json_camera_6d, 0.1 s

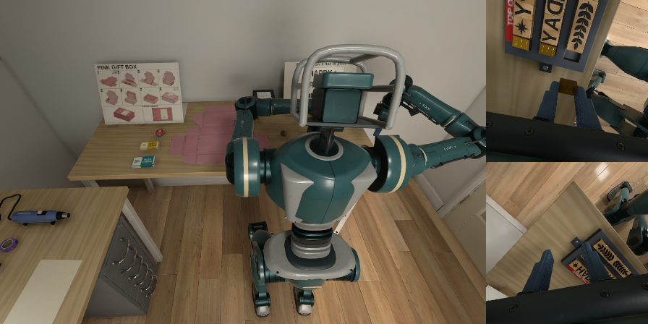R 573 -136 1029, 1 68 73, -48 64 -60, 42. L 309 -63 1048, 0 69 72, 7 72 -69, 24. Base. Camera 801, -1 -69 -72
{"right": {"position": [0.573, -0.136, 1.029], "rotation": [0.878, 0.345, -0.332, -0.479, 0.643, -0.598], "gripper": 0.042}, "left": {"position": [0.309, -0.063, 1.048], "rotation": [0.998, -0.047, 0.045, 0.065, 0.719, -0.692], "gripper": 0.024}, "base": [0.000, 0.000, 0.000]}

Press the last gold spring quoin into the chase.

{"right": {"position": [0.573, -0.136, 1.029], "rotation": [0.878, 0.346, -0.332, -0.479, 0.643, -0.598], "gripper": 0.042}, "left": {"position": [0.338, -0.055, 1.060], "rotation": [0.999, -0.043, 0.029, 0.051, 0.726, -0.686], "gripper": 0.018}, "base": [0.000, 0.000, 0.000]}
